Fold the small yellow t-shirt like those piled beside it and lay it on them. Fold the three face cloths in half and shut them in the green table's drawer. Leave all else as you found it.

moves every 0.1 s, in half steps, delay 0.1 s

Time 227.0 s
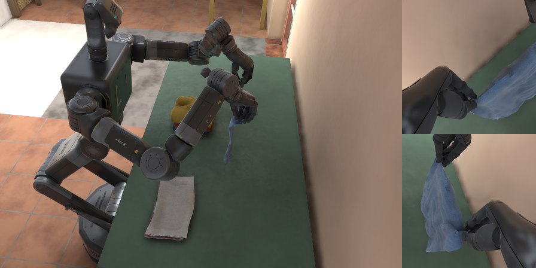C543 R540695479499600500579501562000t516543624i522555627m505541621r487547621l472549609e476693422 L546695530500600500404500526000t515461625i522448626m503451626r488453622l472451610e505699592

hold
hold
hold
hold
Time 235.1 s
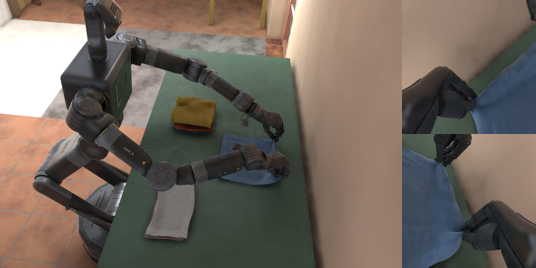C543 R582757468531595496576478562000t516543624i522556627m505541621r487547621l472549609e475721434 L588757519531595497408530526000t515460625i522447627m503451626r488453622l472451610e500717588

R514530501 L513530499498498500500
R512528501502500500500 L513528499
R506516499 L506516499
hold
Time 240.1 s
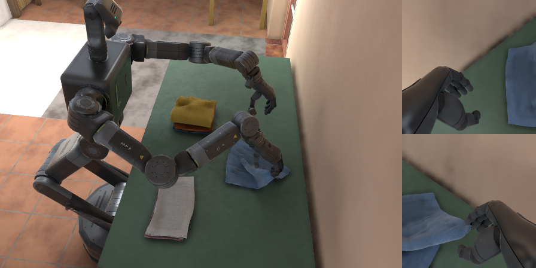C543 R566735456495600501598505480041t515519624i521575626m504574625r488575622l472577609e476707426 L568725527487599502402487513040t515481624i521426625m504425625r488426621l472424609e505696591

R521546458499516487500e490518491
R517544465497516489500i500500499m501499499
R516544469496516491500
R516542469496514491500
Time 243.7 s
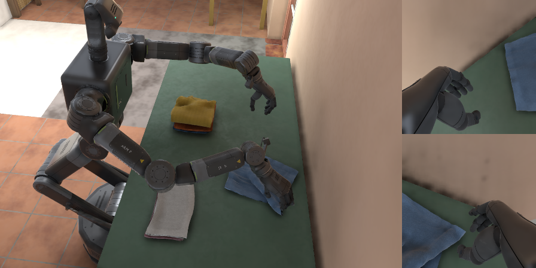C543 R575751436503600498590496456051t515519624i521603625m504567625r488575622l472577609e475713427 L568725527487599502402487513040t515481624i521426625m504425625r488426621l472424609e505697591

R466442514504490509500
R466444514504490509500
R461446517504490509500
R452446521505490512500
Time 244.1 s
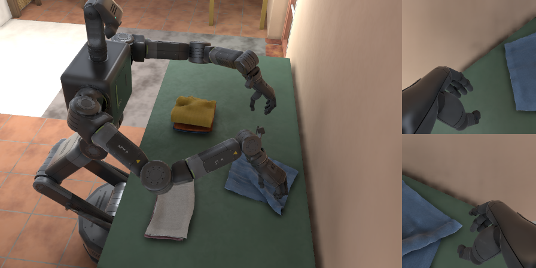C543 R567739440497600501593504463051t515519624i521603625m504567625r488575622l472577609e473708421 L568725527487599502402487513040t515481624i521426625m504425625r488426621l472424609e505697591

R443448523505490512500
R440446524505490512500
R454460520503492511500
R474478512
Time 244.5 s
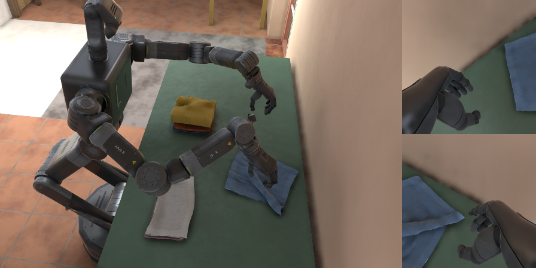C543 R557730443490599504594511469051t515519624i521603625m504567625r488575622l472577609e471706418 L568725527487599502402487513040t515481624i521426625m504425625r488426621l472424609e505697591

R493494504
hold
hold
R501512504499500496500t500502500i500498500m500498500r500497500l500497500 L505512479499506498500
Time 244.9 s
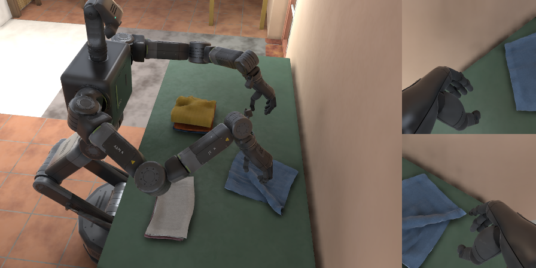C543 R554728445487599504595514471051t515519624i521603625m504567625r488575622l472577609e471705418 L568725527487599502402487513040t515481624i521426625m504425625r488426621l472424609e505697591

R502526509499500494500t500507500i500493500m500495500r500491500l500491500 L512526458497512497500
R504536509500500492500t500510500i500488500r500488500l500487500 L518536445497516495500
R506534508500502492500t500510501i500489500m500496500r500495500l500495500 L518532443495516495500
R504534509500502492500t500508500i500488500r500495500l500495500e490516498 L518532443495518495500
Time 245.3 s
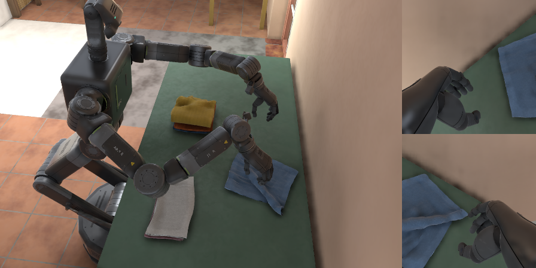C543 R555733446491600504595510471037t515526624i521593625m504563625r487565622l472567609e469709417 L571731518489599501403489521040t515481624i521426625m504425625r488426621l472424609e505699583

R503532511500500492500t500502500i500488500 L518532445495518495500
R503534511500500492500t500503500i500489500 L517534447496516493500
R503536511500500492500i500488500 L515536448496516493500
R504534509500500492500i500488500 L514536458497514495500
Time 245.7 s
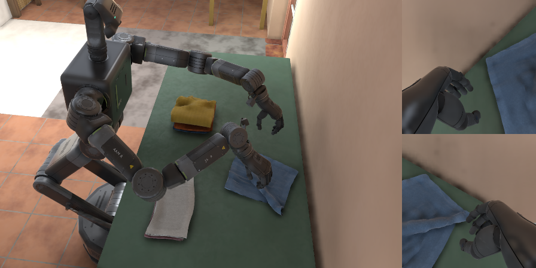C543 R557741448496600504595505470024t515531624i521579626m504561625r487562622l472564609e467713417 L575738506492600499406493533040t515481624i521426625m504425625r488426621l472424609e505701573

R502530507498500491500i500488500 L512536468497512495500
R502530507498500491500i500493500 L508536475497510495500
R502530509496500491500t500508498i500499499m500498499 L506538477497512495500
R502532509498500491500t499500500i500497500m501500500 L508538475499512496500
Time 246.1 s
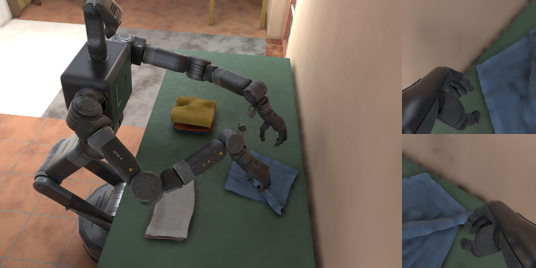C543 R558747449501600503595500470016t515532625i521567626m504561625r487562622l472564609e465716417 L578745500495600498409496540040t515481624i521426625m504425625r488426621l472424609e504703568

R502532509498500491500t500501500i500498500 L508538475499510496500e495500464
R501532506498500491500t501505498i500494499m500499500 L506538475497510495500e496496464
R501530506496500493500t500497500i500496500m500501500 L508534477497510495500
R501516504497500495500 L505518487
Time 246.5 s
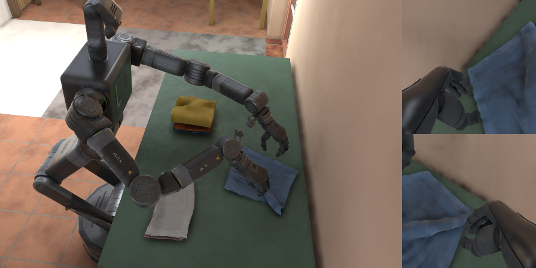C543 R558754450507600502595494470011t515536624i521564625m504561625r487562622l472564609e463720417 L580754494497600498412498547040t515481624i521426625m504425625r488426621l472424609e502704561

L499506496
Rt500498501
hold
hold
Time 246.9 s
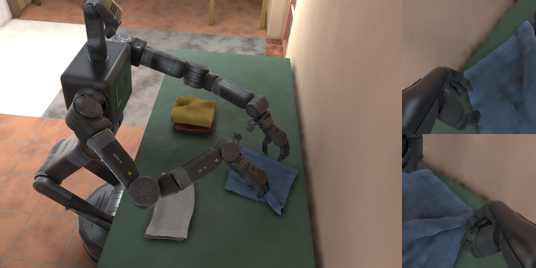C543 R559756450509600500595491470014t515532624i521561625m504562625r487562622l472564609e463721417 L581756492498600497413500550040t515481624i521426625m504425625r488426621l472424609e501704558

R499512504 L499512504
R499526504502500500500 L501526506500502500500e498500491
R499534504501500502500 L502534509e496498491
R500530502 L503528511e496500491
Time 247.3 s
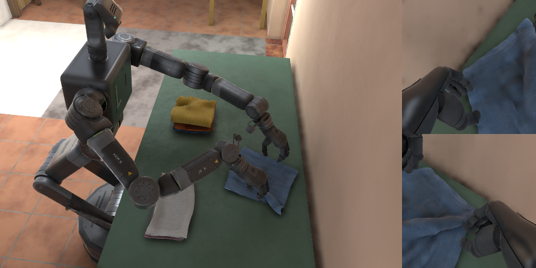C543 R559759450509600501595492470014t515532625i521561625m504562625r487562622l472564609e462723418 L581759493498600497414500550040t515481624i521426625m504425625r488426621l472424609e501704557

R500518502 L500516508e496504491
Le497504495
R498496501500500500500
hold
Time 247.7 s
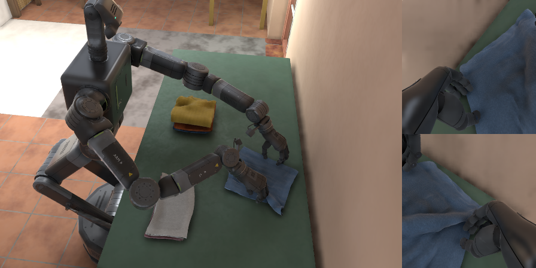C543 R559764450508600501595493470014t515532625i521561625m504562625r487562622l472564609e462724419 L582764494498600497414500551040t515481624i521426625m504425625r488426621l472424609e501705556

R500496502
hold
hold
R498500501 L496500501
R498502501 L496502501
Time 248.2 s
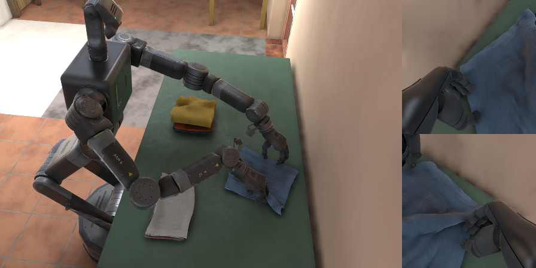C543 R559763450508600501595493470014t515532625i521561625m504562625r487562622l472564609e462724419 L582764494498600497414500551040t515481624i521426625m504425625r488426621l472424609e501705556

R498504501 L495502503
R500504502 L497502503
R500504502 L497504503
R500504502 L498504501
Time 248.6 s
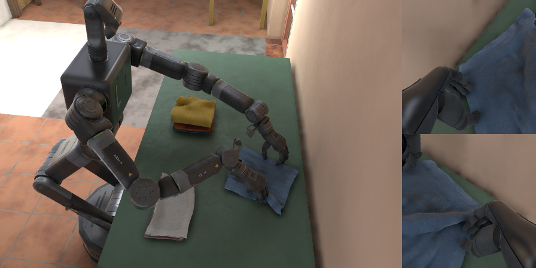C543 R559765450508600501595493470014t515532625i521561625m504562625r487562622l472564609e462725419 L582765494498600497414500551040t515481624i521426625m504425625r488426621l472424609e500705556

L496504501
R500504502 L496504501m500501500
L497504503
L497504503
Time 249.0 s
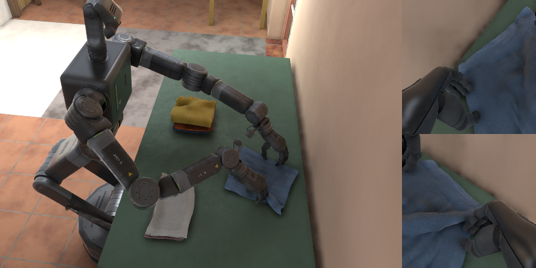C543 R559765450508600502595493470014t515532625i521561625m504562625r487562622l472564609e462725419 L582765494499600497414500551040t515481624i521426625m504425625r488426621l472424609e500705555

Lt501500501
hold
Li500499501
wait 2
Rt501494499i500506500m500505500r500505500l500505500 Li500499500m501500501
R502502500t501487499i500511500m500511500r500511500l500511500
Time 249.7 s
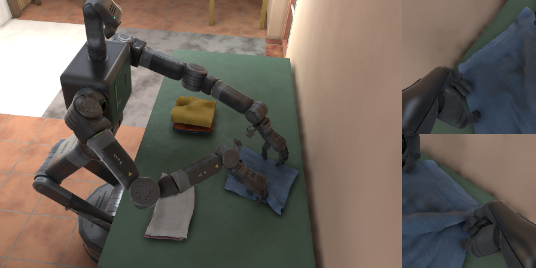C543 R559765450508600502595493470015t515532624i521562625m504563625r487563622l472565609e462725419 L582765494498600497414500551039t515481625i521426626m504426625r488426621l472424609e500705555

R504502501t501482499i500512500m500512500r500511500l500512500
R504500501t500482500r500508500
R504502501t500486500
R504502501t500490501
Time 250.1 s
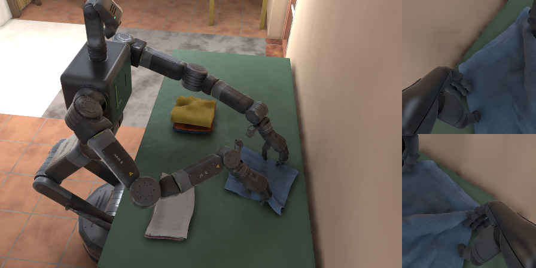C543 R560765450508600501595493470041t516518623i521573625m504574625r487574622l472576609e463725420 L582765494498600497414500551040t515481625i521426626m505426625r488426621l472424609e500705555

R504502501 Lt501500499m499499500
R504502501t500497501i500499500r500499500l501499500
R504504501t500510500i500495499m500499500r500494500l501494500
R504504501t501520498i500491499m500496500 Li500498499
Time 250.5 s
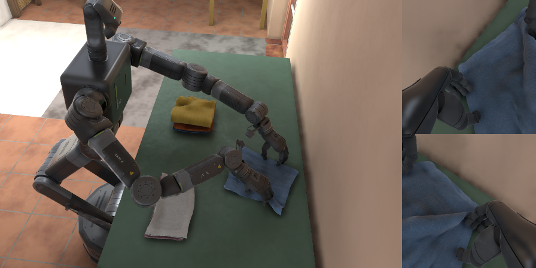C543 R562765450508600502595493470046t515513624i521573625m504574625r487574622l472576609e464724420 L582765494499600497414500551040t515481624i521426626m504426625r488426621l472424609e500705555

R502502499t502528495i500489497m500494499l500496500
R502502500t501519496i500492498m500495499r500497500l500497500
Rt500506499i500496499m500496499r500495500l500495500 Lr500501500l500501500
Rt499496502i500500501m500497500r500494500l500494500 Lt500495500i500502500m500501500r500505500l500505500
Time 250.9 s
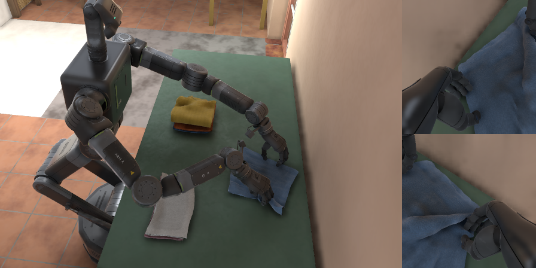C543 R562765449508600501595493470012t517538620i521562623m504568624r487568622l473570609e464724421 L582765494498600497414500551040t515481624i521425625m504426625r488426621l472424609e500706555

R498498501t499493503m500498501l500495500 Lt500490499i500504500m500502500
Rt499493502i500501501r500497500l500497500 Lt501487498i500506500m500503500
Rt499494502i500501501r500497500l500497500 Lt501491499m500503500r500502500l501502500
L495504503t500497500m500503500r500502500l501502500
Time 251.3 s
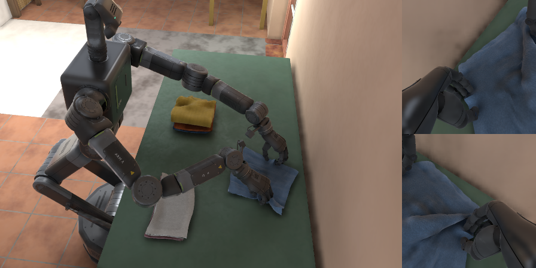C543 R562765449508600501595493470017t516532622i521563624m505566625r487562622l473564609e464724421 L582765494499600497414500551026t516470623i521430625m504429625r488431621l472429609e500706555

Lt499501501r500504500l500504500
Rm500499500r500499500l500499500 Lm500502500
Rt500497501r500499500l500499500 Lt500502501r500503500l500503500
Rt500496501 Lt500503501
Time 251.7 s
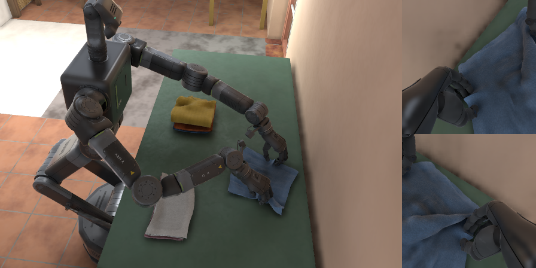C543 R562765449508600501595493470018t515531623i521563625m505566625r487560622l472562609e464724421 L582765493499600497414500551024t516470623i521431625m504431624r488434621l472432609e500706555

Li500500501
Lt500503501m500501501r500501500l500501500
hold
Li500501500m500502500r500502500l500502500
R494502501500502500500 Lt501490497i500507498m500505499
R487502501500504500500 Lt502474490i500515495m500509497
R484504500500506502500 Lt505461480i499522492m501513496r500501500l500501500
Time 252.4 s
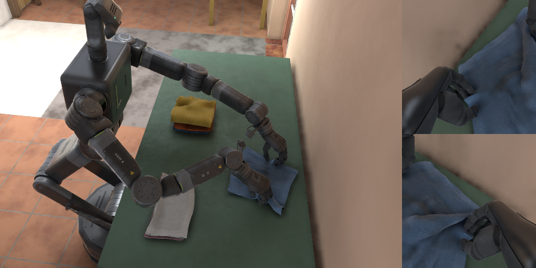C543 R562765449508600502595492469018t516531623i521563625m505565625r487560622l472561609e463725420 L582765493498600497414500551011t516463621i521438623m504436624r488437621l472435609e500706555

R482504500500506502500 Lt504467482i499519493m501511496r500501500l500501500
R482504500500506502500 Lt504474485i499517494m500508498r500502500l500502500
R480504499500506502500 L497502503t504474485i500519494m500507498r500503500l500503500
R480504499500506502500 Lt504473484i500520493m500508498r500504500l500504500
